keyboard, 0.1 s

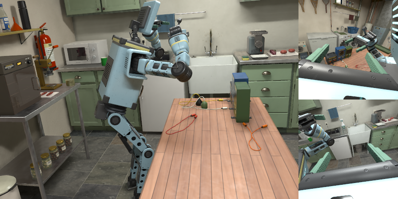R 196 190 1916, 20 23 95, 98 -2 -20, 110. L 91 117 2083, 66 7 -75, -75 9 -65, 110. Base. Camera 682, -3 32 95, 100 8 0

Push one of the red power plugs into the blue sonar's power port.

R> a7 f4 s1 q2 j4
